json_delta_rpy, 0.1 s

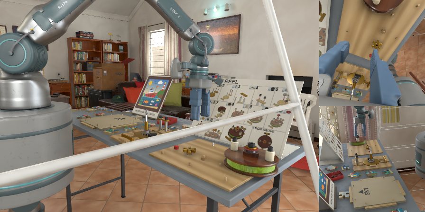R 523 -309 941, -5 0 -100, -97 -23 5, 57. Base. Camera -56 -884 1111, 58 80 -16, 81 -59 1

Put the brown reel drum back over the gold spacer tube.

{"arm": {"position": {"x": 4.5, "y": -23.2, "z": -2.3}, "rotation": {"roll": 0.0, "pitch": 0.0, "yaw": 1.1}}}
